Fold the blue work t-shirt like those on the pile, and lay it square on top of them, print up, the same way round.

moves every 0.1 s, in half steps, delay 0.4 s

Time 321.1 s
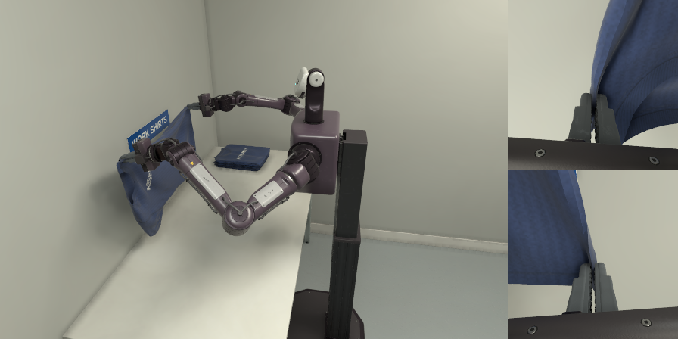C528 R408643695406514530486401504003e544649706 L373643544407525526524597493004e483665476

R514528498497500492500 L512526497499500497500
R517526497498500490500 L515528496498502495500
R525524494496498489500 L523526493497502492500
R535526491495498487500 L533524490498502490500
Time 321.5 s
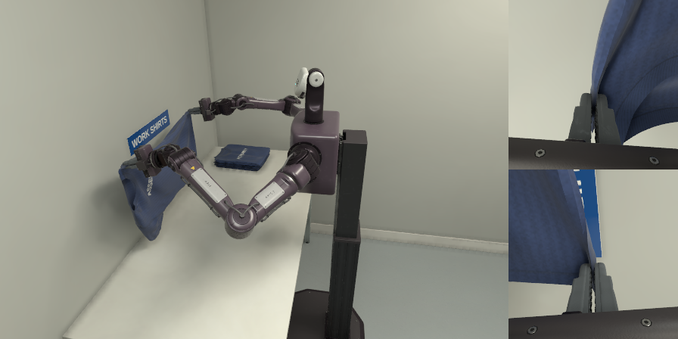C528 R409649694406518530483402505003e545650706 L374649543407527526526596492004e486667474

R542526490496498485500 L542524490497502488500
R546524490496496485500 L545524487497502488500
R546526490496496485500 L544528489497504488500
R542530490496496485500 L543530491495504487500
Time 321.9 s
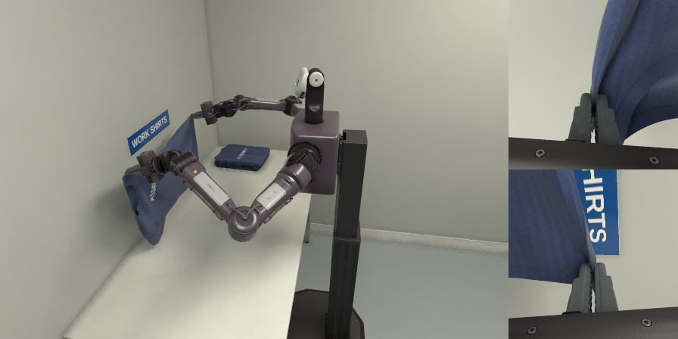C528 R412656694408525529476403508003e547650706 L377656542409531527530595491004e488668472

R539534491496494485500 L542532490495504487500
R541534492498492486500 L542536490495504487500
R543536491498492486500 L542536488496504485500
R544536489496494485500 L544536489494506484500
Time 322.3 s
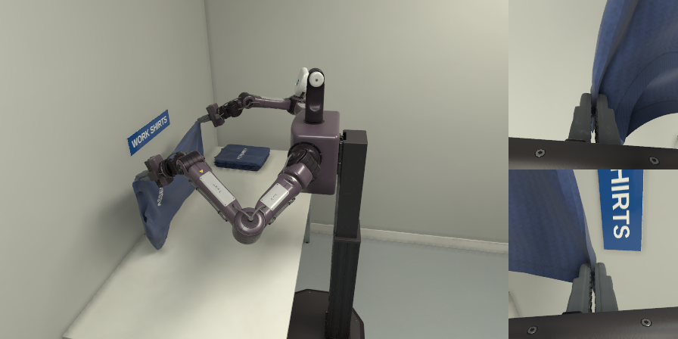C528 R421662692410536525465407510003e553649707 L386662540413540528538592488004e492666468

R544538489496492485500 L545540487494506484500
R544540489498492484500 L544542489494504484500
R546542490497492483500 L546542490494504484500
R546542490497492483500 L547540488494506484500
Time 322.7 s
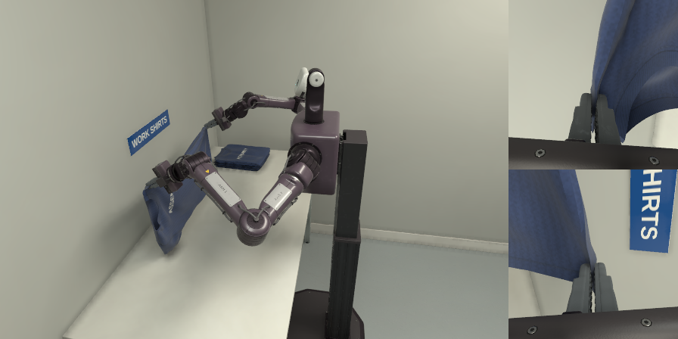C528 R430670690414547520454412510003e559649708 L395670538418549529547587483004e496665464

R548542491498492484500 L550542487494506484500
R550542487498494484500 L550542487493504486500
R550542487498494484500 L550542487493502486500
R551542490498494484500 L550542487493504486500
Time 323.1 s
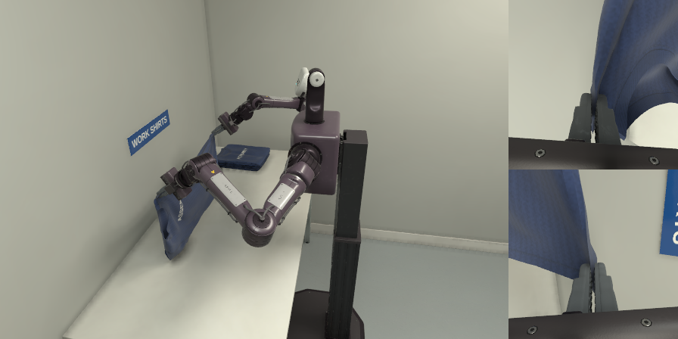C528 R439679687419557513443418509003e565648708 L405679536426560529556580477004e500663461

R551544490498494484500 L551544488494504484500
R551544488498492484495 L551544488494504484500
R551544488498492484500 L551544488491502485500
R551544488499494482500 L552546486491502485500
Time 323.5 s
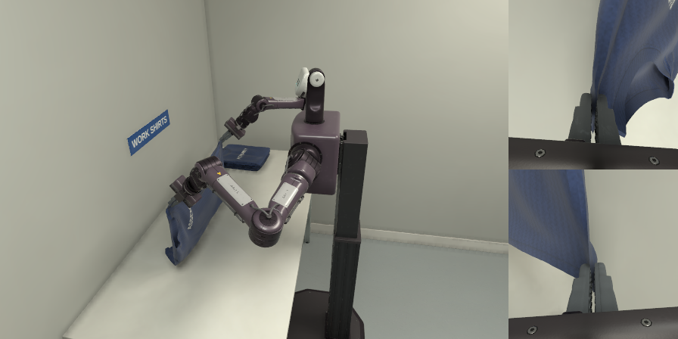C528 R450689685426567509433426507003e570647708 L415688534434569529563572472004e505660457

R551544488501494483500 L552546486491504485500
R551544488500492485500 L552546486494504484500
R553546489498492484500 L554544487494504484500
R553546489499494482500 L554544487494504484500
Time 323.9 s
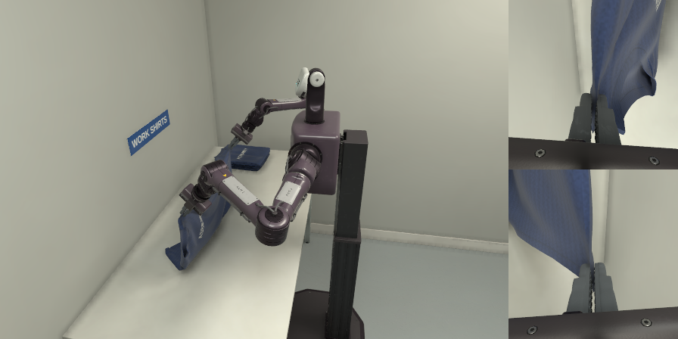C528 R461699683435576504424435504003e576645707 L426699531443578526570563467004e509657455

R553546489499494482500 L554546487493502486500
R549542489499494487500 L549542489493502486500
R532524492500498491500 L530526491495502491500
hold
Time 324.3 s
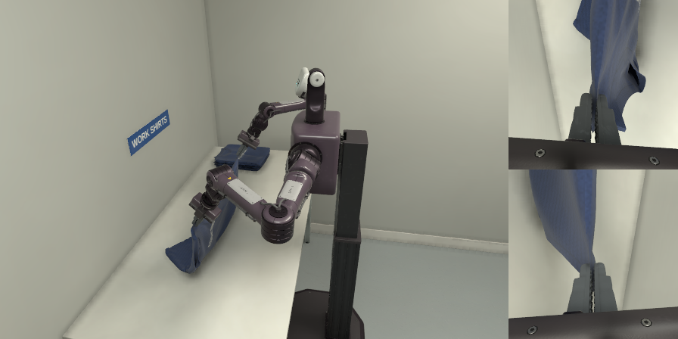C528 R472709680445583501417445500002e580644706 L437709529453585523576553461004e513653453

hold
R500500500 L503498499
hold
hold
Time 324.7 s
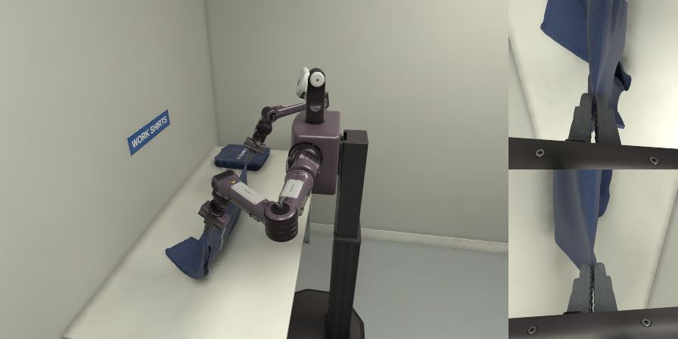C528 R481717678453588499412453497002e582643705 L446717527461590520580544458004e515651452

hold
hold
hold
hold
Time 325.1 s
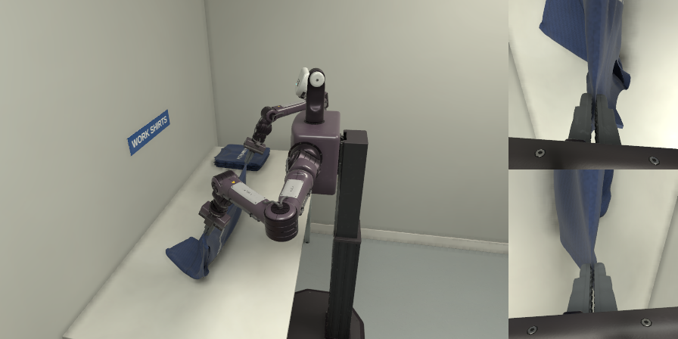C528 R481718678454589499411454497002e582643706 L446717526461590520580544458004e515651452

hold
hold
hold
hold
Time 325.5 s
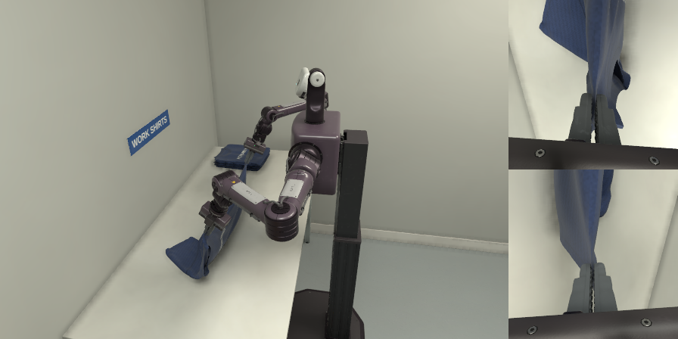C528 R481718678454589499411454497002e582643706 L446717526461590520580544458004e515651452

hold
hold
hold
hold
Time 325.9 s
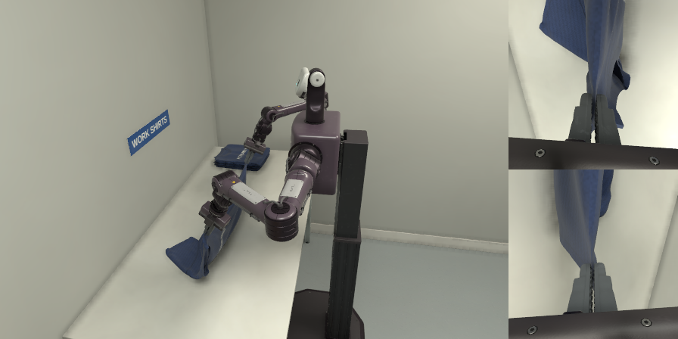C528 R481718678454589499411454497002e582643706 L446717526461590520580544458004e515651452

R493506501501500498500 L495506502499498497500
R483514503500502496500 L486512502
R476520505500504496500 L478518505499496497500
R473522506500506496500 L475520506497494497500
R471526507501506494500 L474522508497492497500
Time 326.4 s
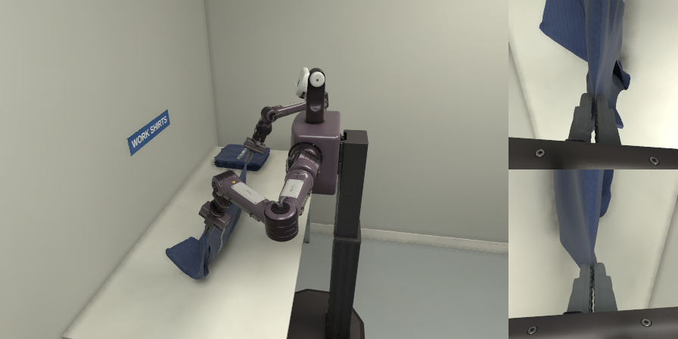C528 R481718678454589499411454497002e582643706 L446717526461590520580544458004e515651452

R466528507501508492500 L473526507497492497500e465536524
R464530508500508491500e436522502 L470530509498492495500e462528527
R459532508500508491500 L465530509498492495500e462524527
R457534509501508492500 L465532509498492495500e463522529
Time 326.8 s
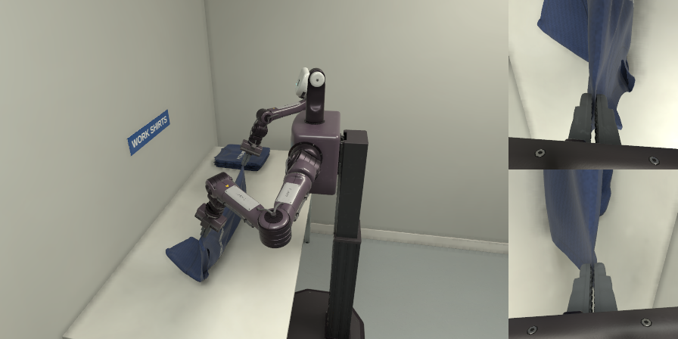C528 R476722679457590500410457500002e574647707 L442721528463591518582541460004e510660455

R459538508500508491500 L463534510497492497500e461520533
R457538509500508491500 L463534510497492497500
R457538509500508491500 L463534510498492495500
R455538508499508493500 L464536512498492495500
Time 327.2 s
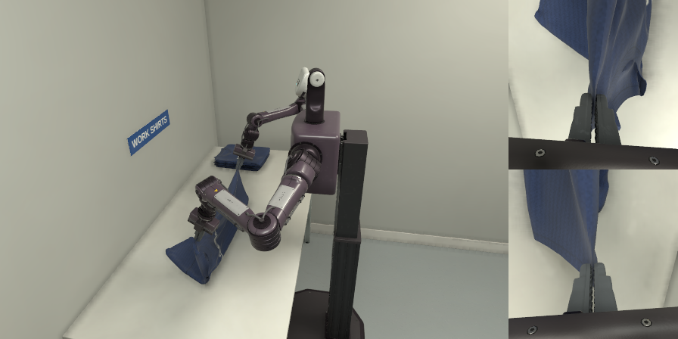C528 R467729681463593502407463505002e561652708 L434728530466593515586537464004e502666461

R454538510501506494500 L465536511498492495500
R457538509501506494500 L465534511500494496500
R457536509499506493500 L463534510499496497500
R459534508499506493500 L465534509497494497500
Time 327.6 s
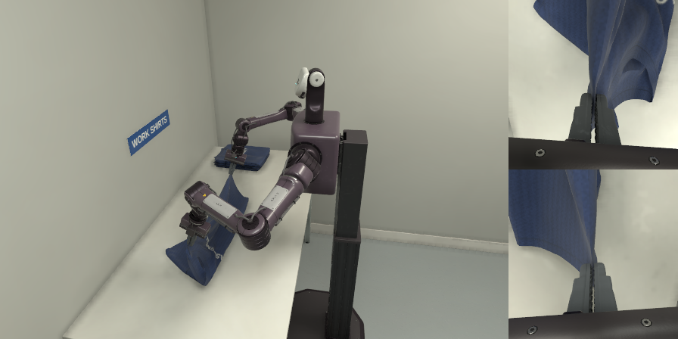C528 R457738683470595503405469511002e547658705 L426736532469594511589533469004e494671468

R459532508500506496500 L469532510498494495500
R462530507500504496500 L472530509500496496500
R466528507500504496500 L473528507499496497500
R469526506500504496500 L475524506499496497500
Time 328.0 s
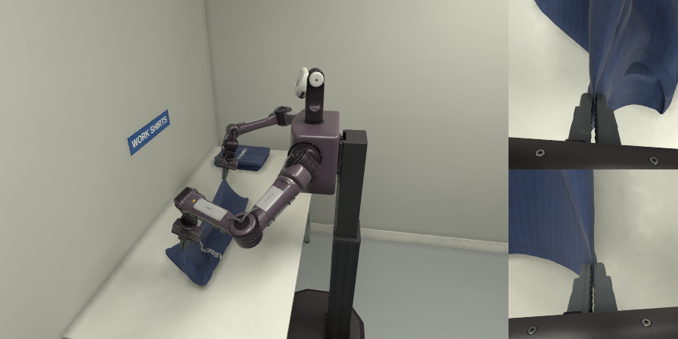C528 R446747685475597504404475516002e534662700 L417744535472596508591530473004e488676476

R473522506500504496500 L478522505499496497500
R478518505500504496500 L482518505
R482514505 L487514505498496499500
R490506502 L495506502
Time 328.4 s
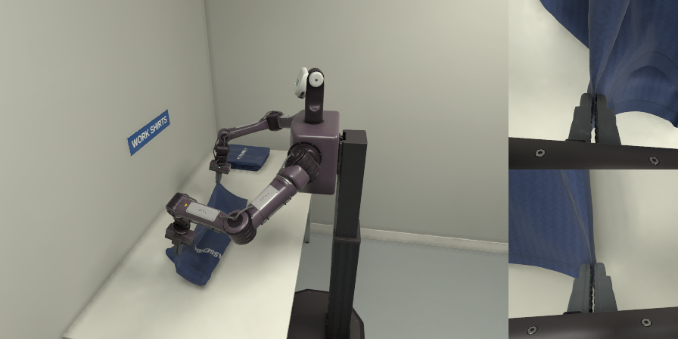C528 R437754687480598504404479519002e523666693 L410752537475597506593526476004e483679484

R500500500500502500500
hold
hold
hold
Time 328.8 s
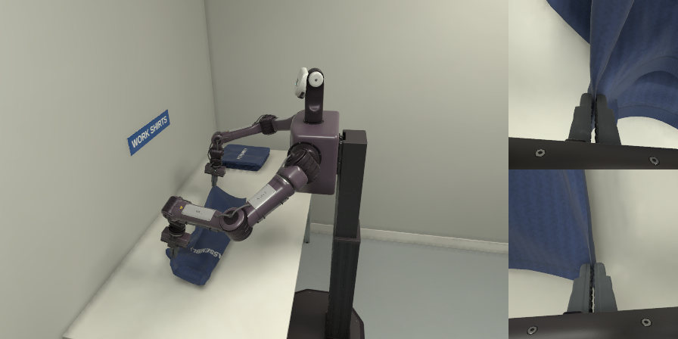C528 R431759688483598504404483521002e514668686 L405756538476597505595524478004e480680489

hold
hold
hold
hold
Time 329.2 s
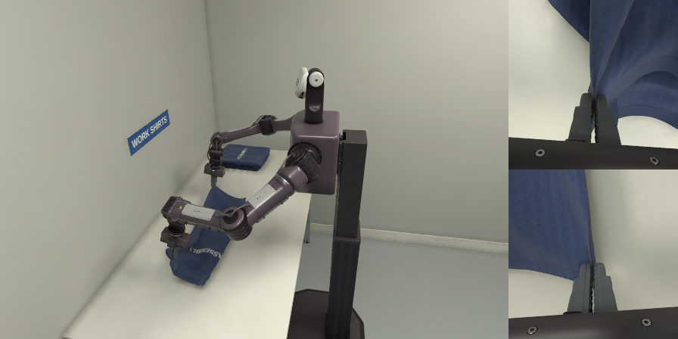C528 R431760689483598504404483522002e514668686 L405757538476597504595524478004e480680490

hold
R505504498 L504502500501500498500
R508510497499500497500 L505506498
R511514496498500495500 L507506499501500498500
R514514498498500495500 L508508497499500497500
R517516497500500496500 L510508498499500497500
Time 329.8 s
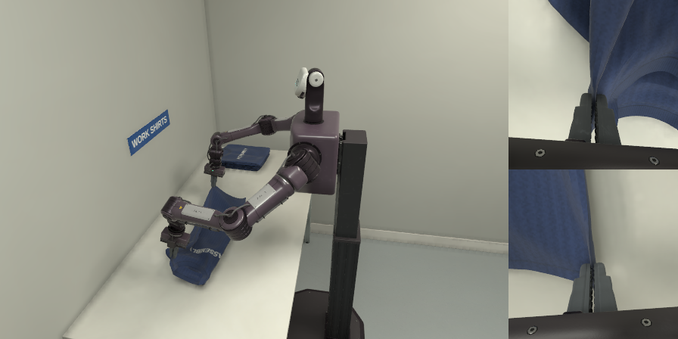C528 R431760689483599504404483522002e514668686 L405757538476597505595524478004e480680490

R519518496501500494500 L512508499499500497500
R520518494499500493500 L512510499499500497500
R522514495499500493500 L510512498500500496500
R522512495499500493500 L510512498
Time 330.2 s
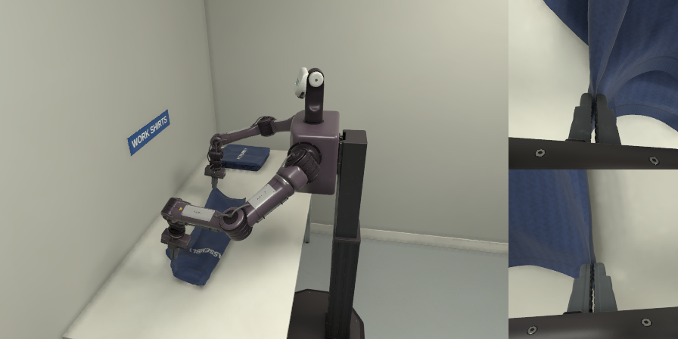C528 R433763688486599503404486522002e513669684 L406758538478597505595522478004e480680490

R523512493498500495500 L511510496499500497500
R525510494498500495500 L511508496499500497500
R524506495498500495500 L510506498
R522504495498500495500 L509506500499498497500
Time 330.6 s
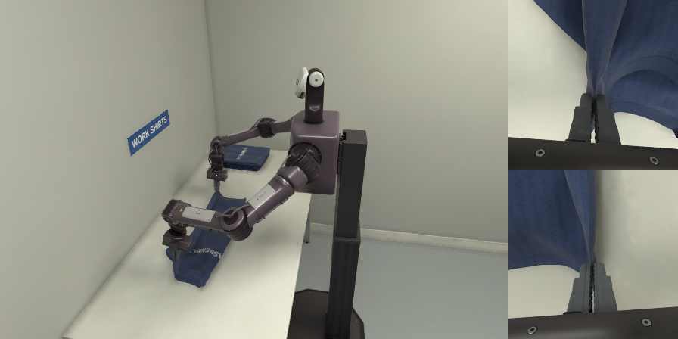C528 R436767687491600502403491522002e512670683 L407761538480598504595520478004e480681491

R518504495 L507506499
L503502499501500498500
R505498498
L503496499
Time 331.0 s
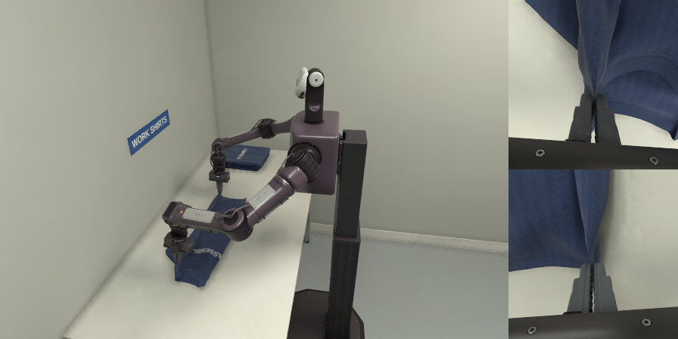C528 R441770686495600501403495522002e513672683 L409763538482598504596518477004e481682491

hold
hold
hold
hold
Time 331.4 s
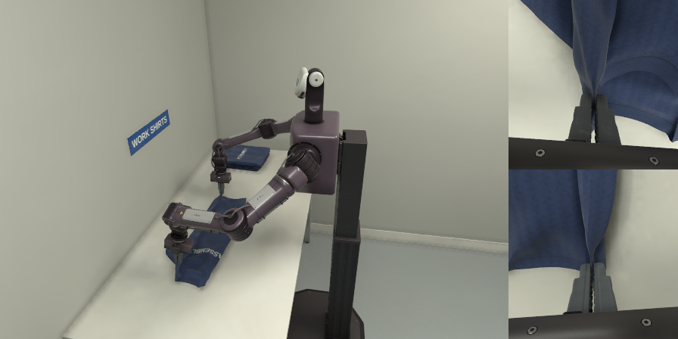C528 R443770686496600501403496522002e514672684 L409764537483599504596517478004e481682491

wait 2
R498498499
R493498501501500503500
R489498500501500507500
R488498501503500508500
R486500502503500508500
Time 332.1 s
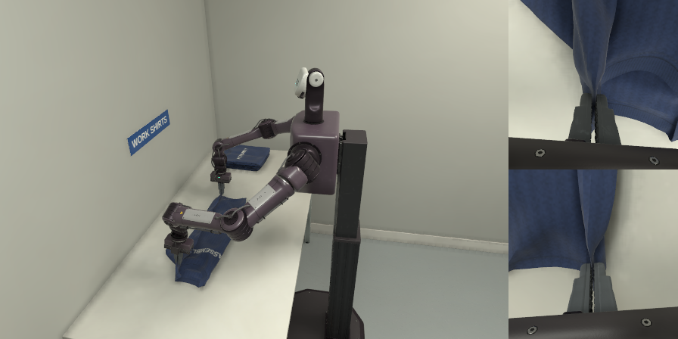C528 R443770686496600501403496522002e514672684 L409764537483599504596517478004e481682491

R481500503502500510500
R479500502502500510500
R479502502502500510500
R478502501502500510500
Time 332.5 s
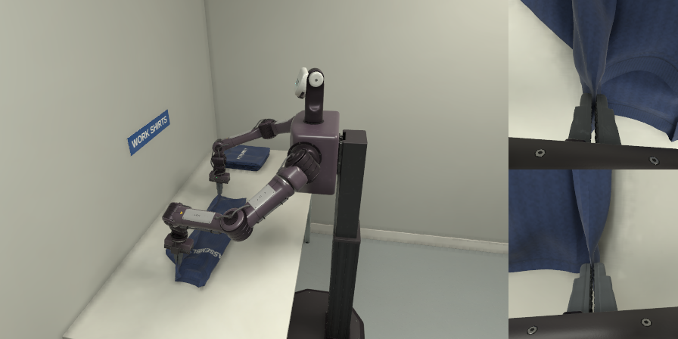C528 R439770686492600502403492522002e514672684 L409764537483599504596517478004e481682491

R477502503501500512500
R475504502501500512500
R475508502502500510500
R475508502502500510500
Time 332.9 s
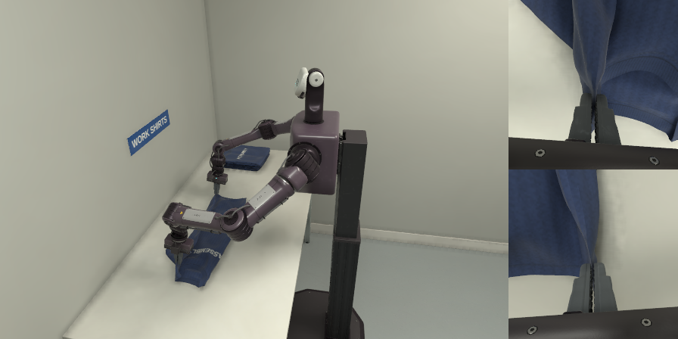C528 R434771687485599504404484522002e514673683 L409764537483599504596517478004e481682491

R476508505502500510500
R479508502503500508500
R482508501503500508500
R485508500
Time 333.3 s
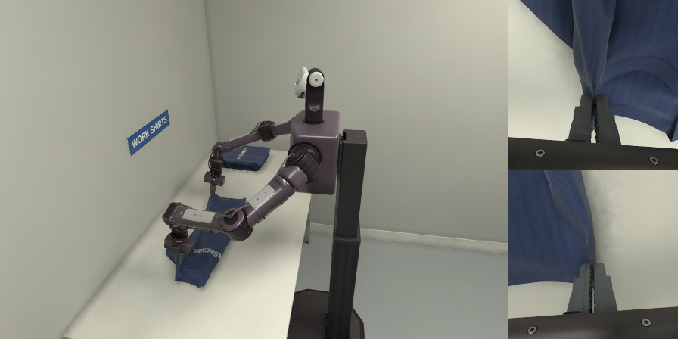C528 R428773688477597505405477522002e513674681 L409764537483599504596517478004e481682491

R488508501
R489506500
R496504498
R506502496
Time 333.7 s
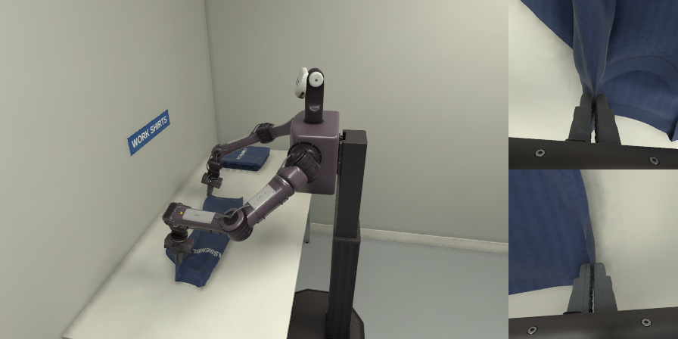C528 R423775688472596506407471521002e510676678 L409764537483599504596517478004e481682491

R517500497501500498500
R521498496500500496500
R524498495498500495500
R525498494498500495500
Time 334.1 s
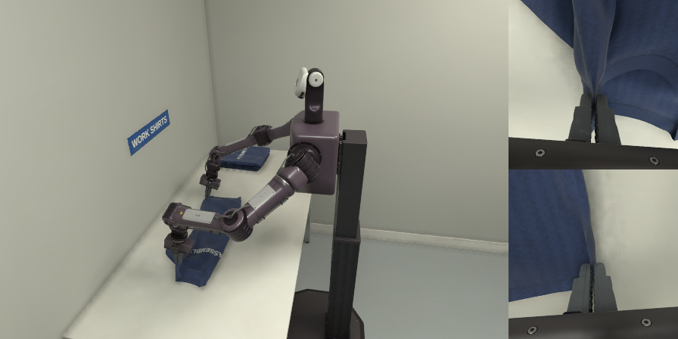C528 R420777688472596506407471521002e507677672 L409764537483599504596517478004e481682491

R527498494499500493500
R527498493497500492500
R527498493497500492500
R529500493499500493500
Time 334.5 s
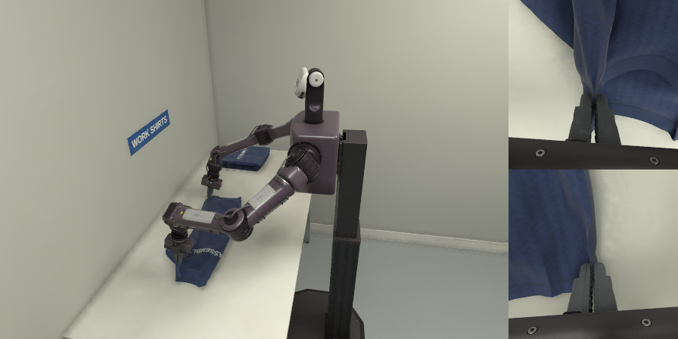C528 R424778688475597506406474521002e508677674 L409764537483599504596517478004e481682491

R527500494499500493500
R525498494498500495500e494494499
R523498493498500495500
R521498496498500495500
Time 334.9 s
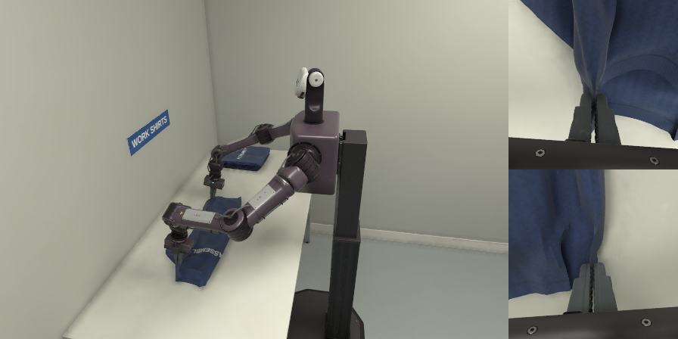C528 R429778686481598505404480522002e510676676 L409764537483599504596517478004e481682491

R518498495498500495500
hold
R505498498
hold
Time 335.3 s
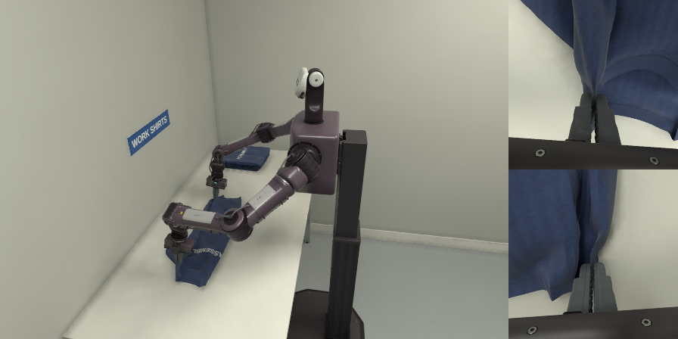C528 R433778685485599503404484522002e511675679 L409764537483599504596517478004e481682491

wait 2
R505488498502500501500 L505490498499502502500
R507476499501498503500 L508478497
R511468500500498504500 L510472498501502503500
R512466499500498504500 L510470498501502503500
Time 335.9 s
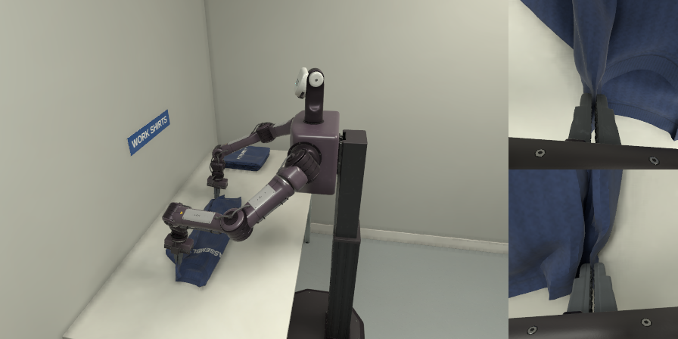C528 R435778685487599503403486522002e511675679 L409764537483599504596517478004e481682491

R512464499 L511470496501502503500
R512462497501498503500 L511466496503504503500
R512460497500496504500 L513466495502504505500
R514458498500496504500 L516464494500504504500
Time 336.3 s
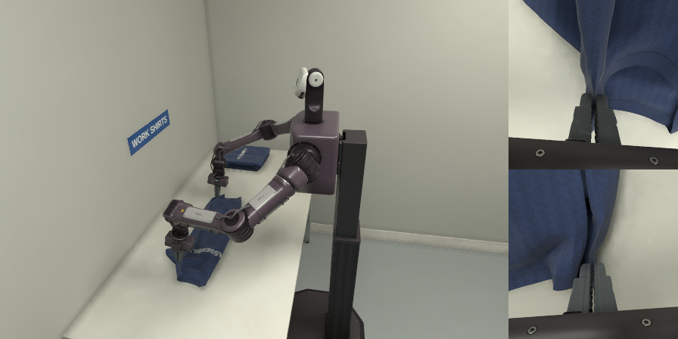C528 R436773685484599503403484521002e514673683 L411760537482598504595519476004e482681489

R519456497500498504500 L518462493500504504500
R519454497501498507500 L519462496502504505500
R521456496501496507500 L522464495502506505500e507476475
R524456495500496504500 L523464493502506505500e506468472
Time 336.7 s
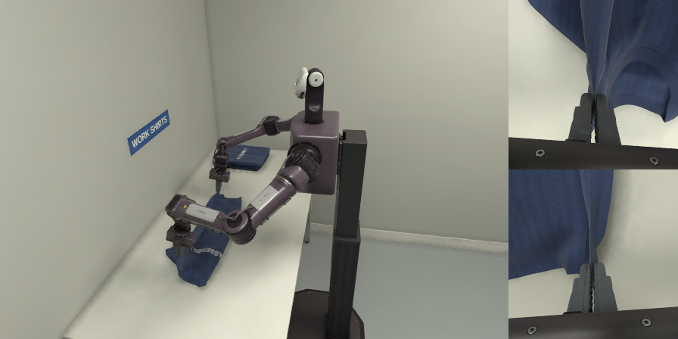C528 R438765685482598504404481519002e520670690 L413753536478597506594522474004e484679484

R524454495500496504500 L524462491503506503500e508468473
R526456496501496507500 L528464491501506503500e510468474
R528456495501494507500 L534462489501506503500
R533456495500494504500 L538460488501506503500
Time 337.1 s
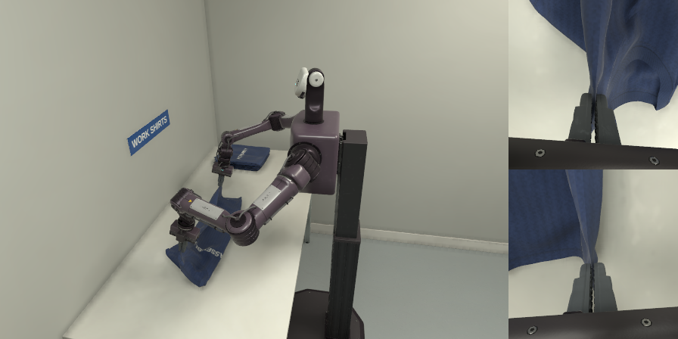C528 R442755684477597504404477516002e527666696 L417745535474596508592527471004e486676478

R536454494500494504500 L542460488503508503500
R541454492500492504500 L545460487503508503500
R548452491500492504500 L548460486503508503500
R551452490500494504500 L549462484501508503500
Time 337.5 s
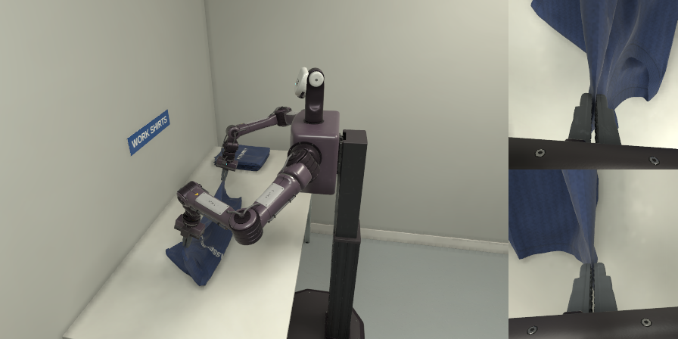C528 R448745683472596504405472512002e536662701 L423737533472596510590529467004e490669471

R555454489500492504500 L551466483501508503500
R558456488498492504500 L553472484502508505500
R560460487498492504500 L552478486502508505500
R560464487500492504500 L551482488503506503500
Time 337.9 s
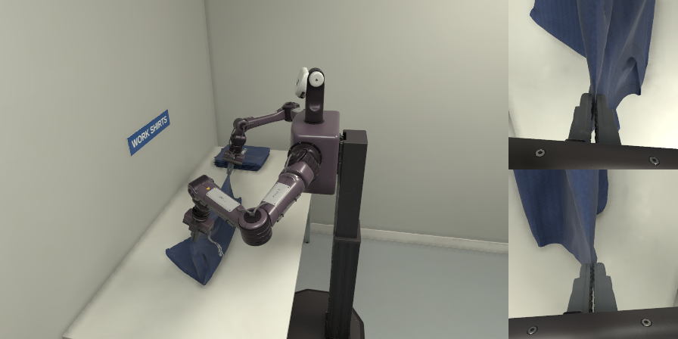C528 R457735682469595503405469507002e546658705 L433728530470595513587533462004e497663463

R558472487500492504500 L551490488502504501500
R558480487501492503500 L550500487
R556490488 L547510488499500497500
R554498487 L549518489497498497500
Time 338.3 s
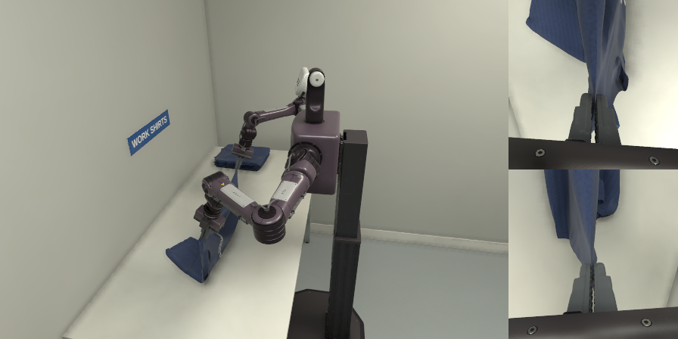C528 R469726679465594500406465502002e559652708 L444722527468593516583536458004e507656456

R554510487499500497500 L549526489497496497500
R556520488500502496500 L549532489498496495500
R556528488500504496500 L547536488498496495500
R553534489500504496500 L547542488499496497500
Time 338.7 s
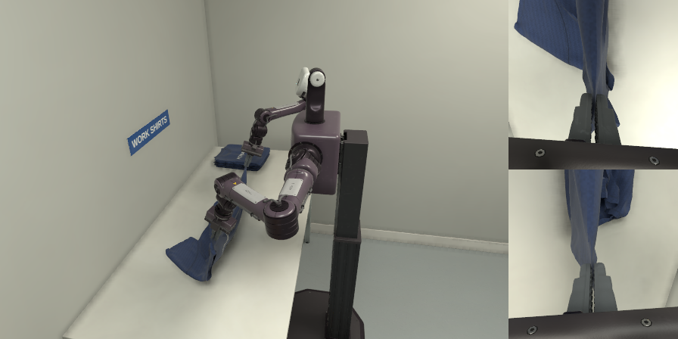C528 R482722676464593500407464498002e572648707 L455723524469594516584535458004e515649452

R553540489500504496500 L547544488499496497500
R554544487500504496500 L547546488498496495500
R553548489500504496500e519498496 L547548488
R551550488500504496500 L545548487499496497500
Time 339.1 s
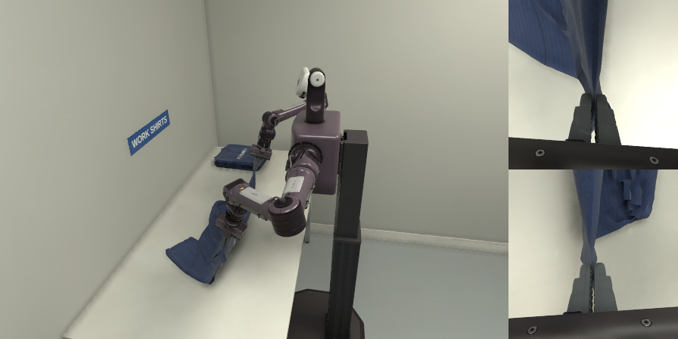C528 R494727674467594500406467500002e581644706 L465731522472595513586531460004e519646450

R550550487500504496500 L544546489497496497500
R551552488500504496500 L544546489497498497500
R549550489500504496500 L544544489499496497500
R549548489500504496500 L544540489499496497500
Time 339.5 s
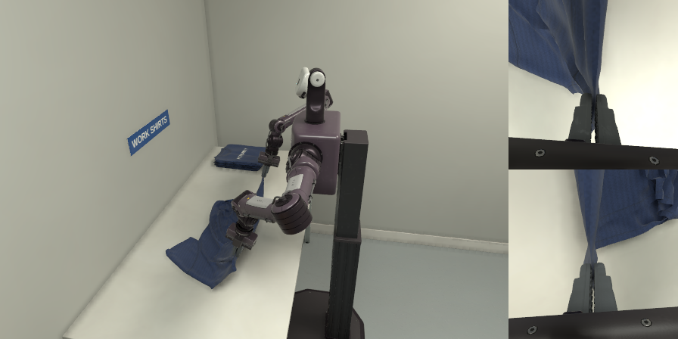C528 R505738671470595501405470503002e586642704 L475742520474596512588529462004e522643450

R549544489500504496500 L543536491499496497500
R546540490 L541534492499496497500
R544538489499504497500 L539532491500496500500
R542536488499506497500 L537530490501494503500
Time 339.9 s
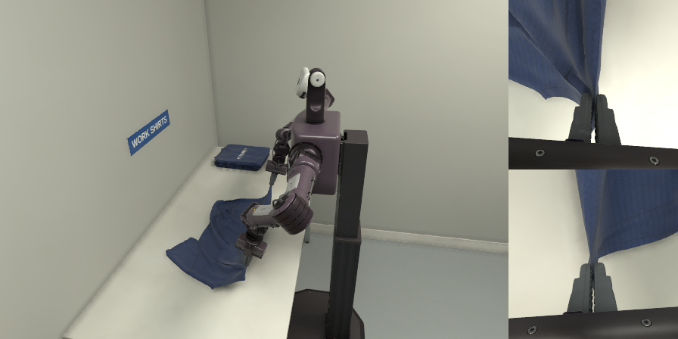C528 R515749669474596502404474506002e587641704 L484752517476597509590526464004e523643450

R540532489500506500500 L537528490501494503500
R539530491500506500500 L537526490501494503500
R539530491500506500500 L535526491501494503500
R537530490500506500500 L532524492501494503500
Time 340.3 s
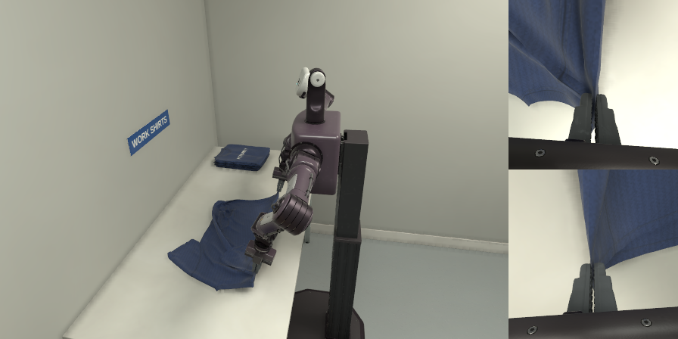C528 R525759666476597502403476510002e586641704 L493760516477597508591525467004e523644450

R535528491500506500500 L532522492501494503500
R532526492500506500500 L530522491501496503500
R530524491500506500500 L529522493501496503500
R527522493500506500500 L527520494501496503500
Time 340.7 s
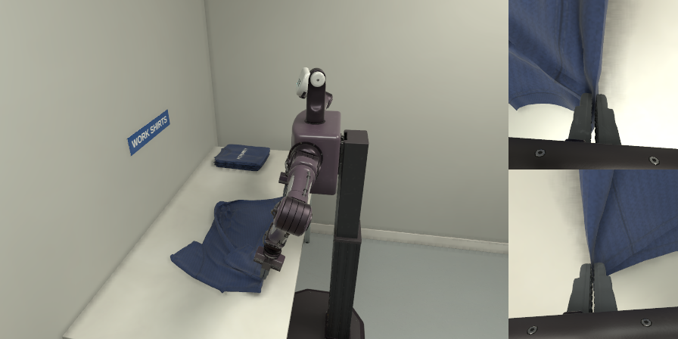C528 R533766664476597503404476514002e585642705 L500766514474596508592527472004e523645450

R527522494 L524518495501496503500
R523520493499504502500 L522516495501496503500
R522518495500504500500 L520514494499496502500
R519514496502504501500 L518510495499496502500
